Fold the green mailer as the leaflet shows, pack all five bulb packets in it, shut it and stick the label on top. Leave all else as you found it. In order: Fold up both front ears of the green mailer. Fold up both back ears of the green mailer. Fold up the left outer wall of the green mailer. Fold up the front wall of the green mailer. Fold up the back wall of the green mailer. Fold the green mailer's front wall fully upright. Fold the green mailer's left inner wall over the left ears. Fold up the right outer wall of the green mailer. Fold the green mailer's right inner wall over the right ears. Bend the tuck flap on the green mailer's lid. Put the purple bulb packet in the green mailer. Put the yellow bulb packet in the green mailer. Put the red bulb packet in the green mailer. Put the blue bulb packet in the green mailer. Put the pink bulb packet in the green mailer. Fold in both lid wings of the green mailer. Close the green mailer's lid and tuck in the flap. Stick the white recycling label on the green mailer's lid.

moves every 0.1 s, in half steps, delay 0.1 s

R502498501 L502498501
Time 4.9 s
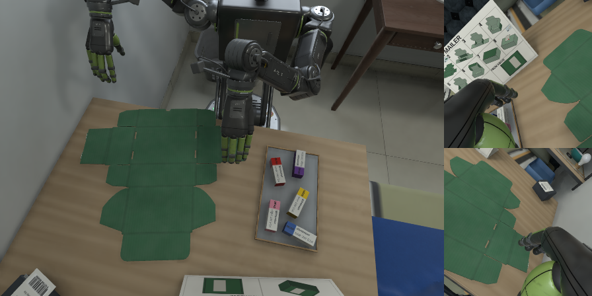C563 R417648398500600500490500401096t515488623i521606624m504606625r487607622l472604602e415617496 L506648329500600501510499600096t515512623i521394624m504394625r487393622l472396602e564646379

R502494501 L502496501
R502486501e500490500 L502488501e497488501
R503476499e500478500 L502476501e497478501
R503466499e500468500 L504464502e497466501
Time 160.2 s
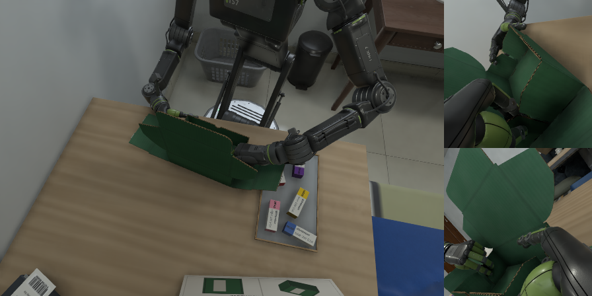C563 R472684361592512463467478408096t515486622i524606624m510608625r490540566l479539560e459676470 L516691327469592477586517452000t513461624i525447626m507447624r490457556l478459551e612644362

L501498498t502501500i500499500m500499500
Rm487494501r499501501 L500480496498500504500t501502500i500498500m500498500
R500524500t499504501m487495501 L500464496495500506500t500510500i500486500m501490500r500502502l500501502
Rm487495501 L501452498494500508500t500518501i499480499m500481500r500503504l500501503
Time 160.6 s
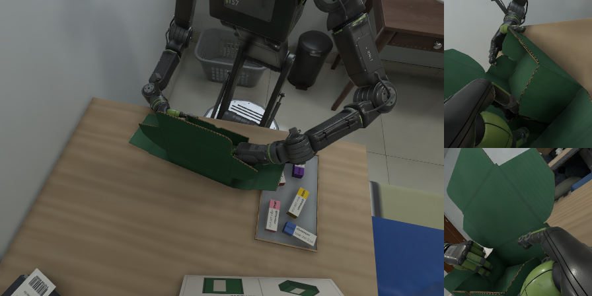C563 R472684361592512463467477409096t515488623i524606624m509606625r490540566l479539560e459676470 L516689327468592477586517451004t514463623i525444626m507444624r490457556l478459551e613644363

R500522500t499503500m486495501 L505444498495498511500t500507501i499490499m500490501r500502507l501503504
L513442495496496512500t501511501i499489499m499487501l501501505
Rm486494501 L526446493506496510500t501506500i499495500m499495501r500501504
Rm486494501 L547452486521494506500t500507500i499494500m499494500r500500502l500500503e536464504
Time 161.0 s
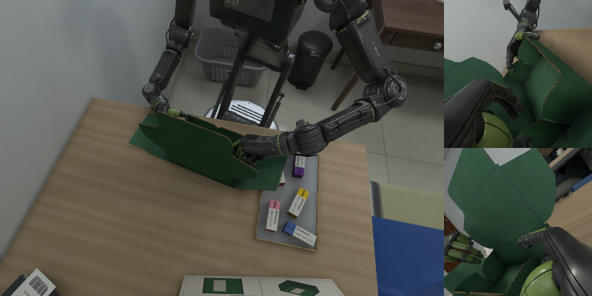C563 R472684361592512463467477409096t515490623i524606624m507607625r490540566l479539560e459676470 L519675327461588474585524453039t515479625i524426625m506426625r490460563l479461557e620638364

Rt499502500 L563456480531492504500t500504500i500497500m500497500r500500502
Rr500501501 L570458477536492504500r500500502l500500502
L571460477537492503500t500502500
Rt500501500m487494501 L572464476538492501500r500500501
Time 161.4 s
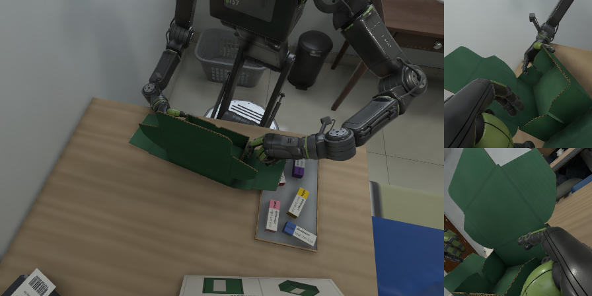C563 R472684361592512463467476409096t515491623i524606624m506607625r490540566l479539560e459676470 L532667325459591491586535464045t515483625i524423626m506423625r490460565l478461559e626632365

Rt500502501 L572470476534490503500t500499500i500502500m500501500
L571484475529488510500
R498524499 L571500470521484517500t500498500i500501500
L570520468513480522500t501485497i499507499m500507498r500500499l501500499
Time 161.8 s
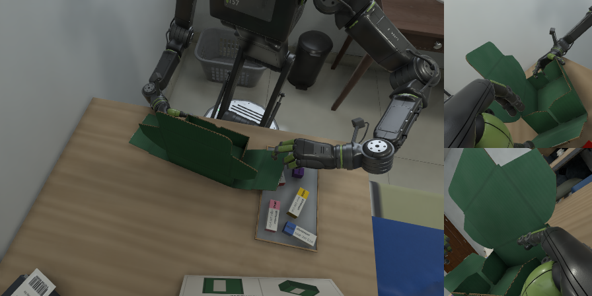C563 R472684361592512463467476409096t515490623i524606624m506607625r490540566l479539560e459676470 L550661320451587508585549483043t515482625i524424626m506424625r490460566l478461559e633627370

Rt500502500 L562534470506480523500t500495500i500505500m500505500r500500501l501500500
Rt500502500 L544546475504484520500t500497500i500505500m500504500r500500501e498546530
Rr500501501 L521554484503490517500t500497500i500503500m500502500r499500500
R498524499t500502501m488493501 L503560495501496512500t500501500i500501500m500501500r499500500
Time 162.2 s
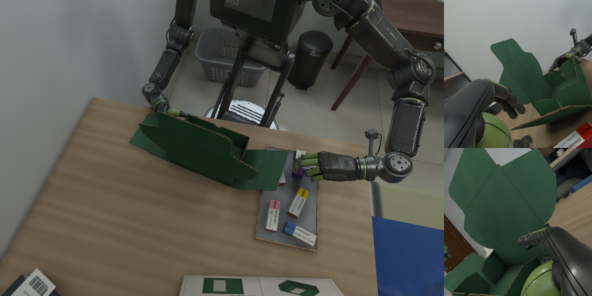C563 R472684361592512463467476409096t515491623i524606624m506607625r490540566l479539560e459676470 L560668315438579504578562494031t515476624i524430625m506429625r490460566l479461559e635631375

Rt500502501 L492562498501498507500t500493498i500504499m500504499r500500499
Rt500503501 L487564500502500505500t500503500i500499500m500500501r501500500
Rt500503500 L487554500500500504500t500503501
L491528500
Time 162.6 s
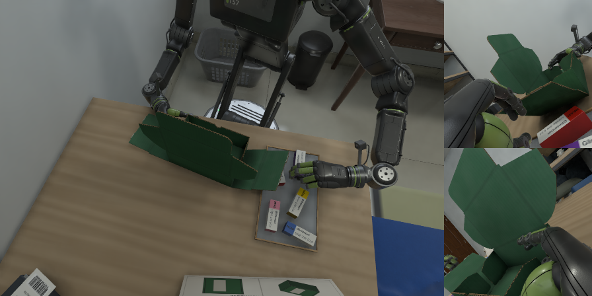C563 R472684361592512463467476409096t515490623i524606624m506606625r490540566l479539560e459676470 L559682316433574504574567495029t515474624i524431625m506430625r490460566l479461559e627644376

hold
R498522499
hold
hold
hold
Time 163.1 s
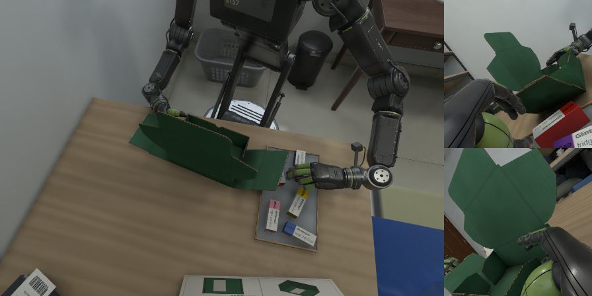C563 R472683361592512463467477409096t515491622i524606624m506606625r490540566l479539560e459676470 L559683316433574504574567495032t515477625i524430625m506430626r491460566l479461559e627644377

hold
Rm489494501 L496502496
L494504495
Rt501501501r499501502
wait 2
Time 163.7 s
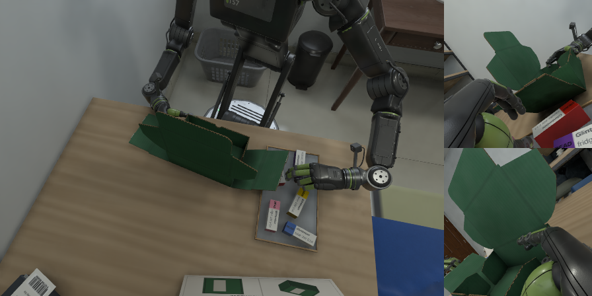C563 R472684361592512463467477409096t515490623i524606624m506606625r490540566l479539560e459676470 L559684315433574504574567495032t515477625i524430625m506430626r491460566l479461559e627645376

Rm489495501
hold
Rr500501501
hold
L487498498
L475496501
L467494504
Rm489494501 L467494504t500503500i500497500m500497500
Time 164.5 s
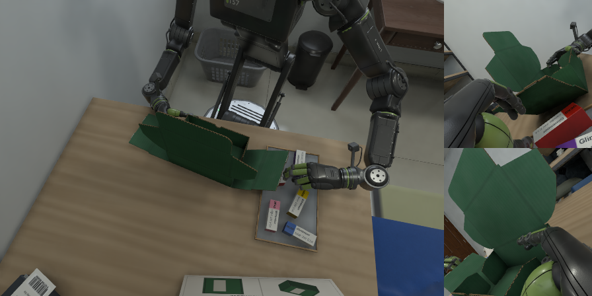C563 R472684361592512463467477409096t515490623i524606624m506607625r490540566l479539560e459676470 L556683316433574504574567495032t515477625i524430625m506430626r491460566l479461559e626645376

Rr500501501 L470490503501506494500t500505500i500495500m500495500
L471486504499510488500t500503500i500497500m500497500e501480480
L473480505498514481500t500508500i500491500m500491500
Rm490494501 L472474506498518477500t500503500i500497500m500497500
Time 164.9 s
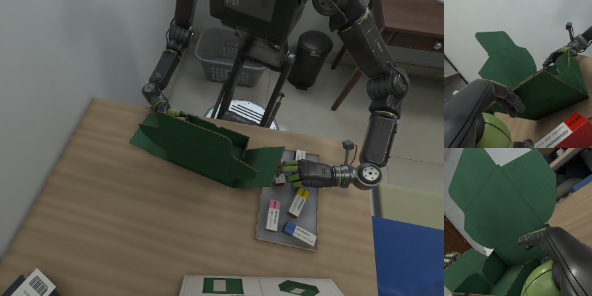C563 R472683361592512463467477409096t515490623i524606624m506606625r490540566l479539560e459676470 L550681317438578507577563491039t515480625i524426625m506426626r491460566l479461559e626644374

L469468509495518473500t500508500i500492500m500492500
L467466508494514472500
L475476505495508482500
hold
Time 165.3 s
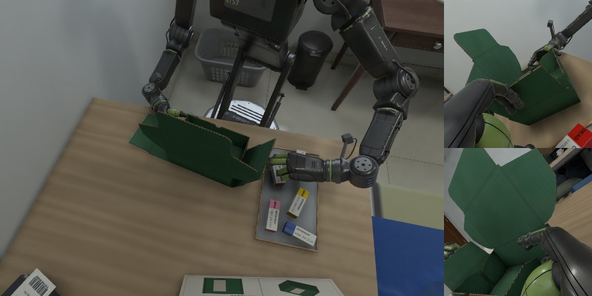C563 R472684361592512463467477409096t515490623i524606624m506606625r490540566l479539560e459676470 L544674319455589510586546479056t515488625i524418625m506418626r491460566l479461559e625636367

Rt500502500 L496498498
hold
hold
Rt500502501 L495500497501500498500t500501500i500499500m500499500
L491498500500502496500
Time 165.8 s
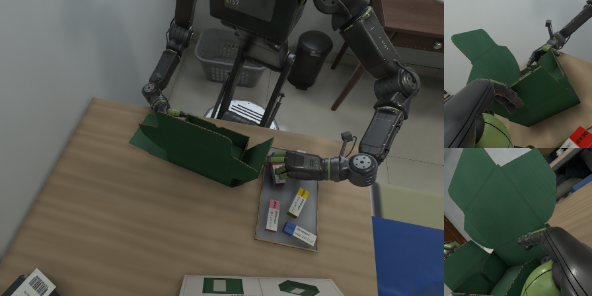C563 R472683361592512463467477409096t515491623i524606624m506606625r490540566l479539560e459676470 L544674319455589510586546479057t515489625i524417625m506417626r491460566l479461559e625636367

L487494500498502495500
Rt501503501 L487494500498502495500
L487494500498504495500t500501500m500499500
Rt501502500 L487494500498504495500
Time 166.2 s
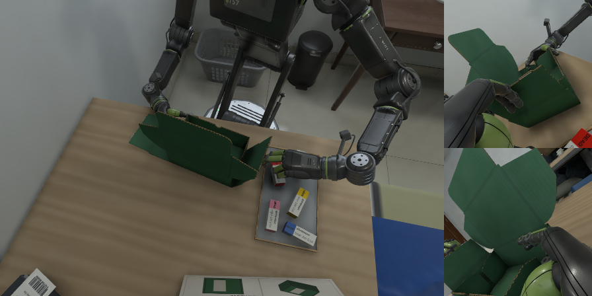C563 R472683361592512463467477409096t515490623i524606624m506606625r490540566l479539560e459676470 L543673320458590510587543478058t515490625i524416625m506417626r491460566l479461559e625635366

L487494500499502493500
L487494503501502494500t500501500i500499500m500499500
L487492503498504495500m500499500
L486494502498504495500i500499500
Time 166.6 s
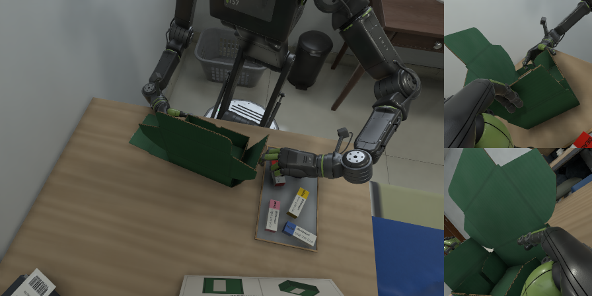C563 R472683361592512463467477409096t516491623i524606624m506606625r490540566l479539560e459676470 L541671321463592510589539475060t515491625i524416625m506416626r491460566l479461559e623634364

L487494500498502495500
L487494500500502496500t500501500i500499500m500499500
Rm491495502 L487494500498502495500m500498500
L486494502499504493500
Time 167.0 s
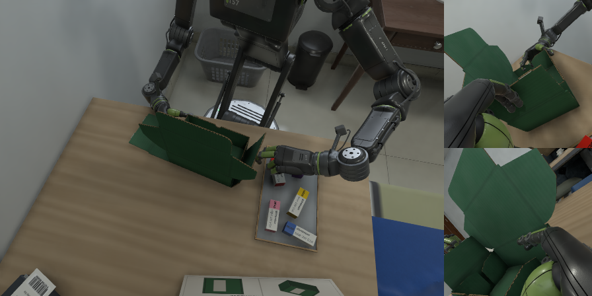C563 R472683361592512463467477409096t516491622i524606624m506606625r490540566l479539560e459676470 L539670321466593510589536473061t515491625i524415625m506416626r491460566l479461559e622634363

Rm491495501 L486492502499504493500
L488494501
Rm491493501 L492496498499500497500
hold
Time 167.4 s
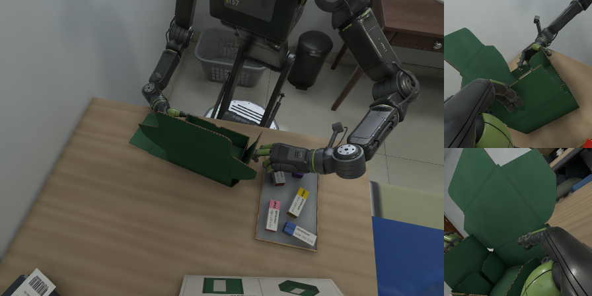C563 R472683361592512463467477409096t516491622i524606624m506607625r490540566l479539560e459676470 L537669322470595510590532470062t515492625i524415625m506414625r491460566l479461559e621634361

hold
Lm500499499
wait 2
Rt500502501
L488498501500502496500
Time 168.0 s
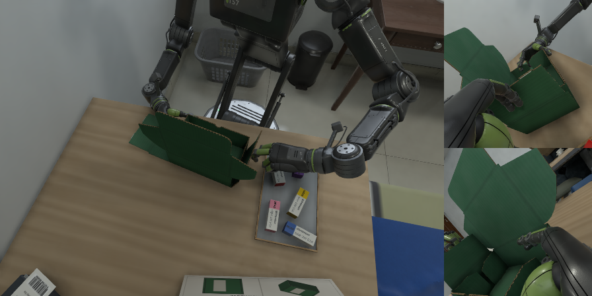C563 R472683361592512463467477409096t516491622i524606624m506606625r490540566l479539560e459676470 L537669322470595509590531471062t515492625i524415625m506414625r491460566l479461559e621633361

Rt500502501 L469490509497504487500m500500501
L454484513493506483500
Rm491494501 L450486515490506484500
L454490515487504491500
